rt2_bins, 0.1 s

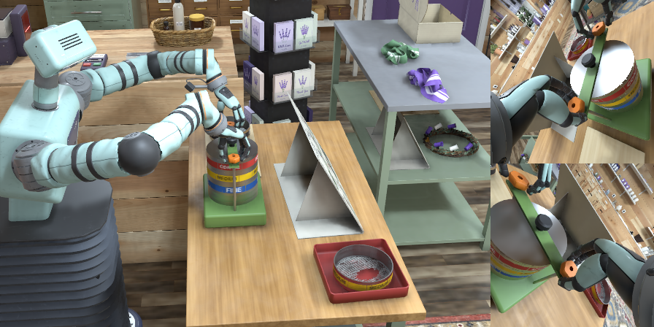R 554 -68 1006, -1 -1 -100, 94 35 -1, 32, tips 12 17 104, 18 62 106, 3 61 106. L 555 129 1006, -1 1 -100, -78 62 1, 32, tips 14 -17 105, 18 -62 106, 4 -62 105. Base. Camera 487 -1530 1847, 6 86 -51, 100 -7 -1

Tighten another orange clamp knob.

0 128 128 128 128 128 171 142 128 128 128 128 128 128 128 128 128 128 128 128 129 128 170 146 128 129 128 128 128 128 128 128 128 128 128 128
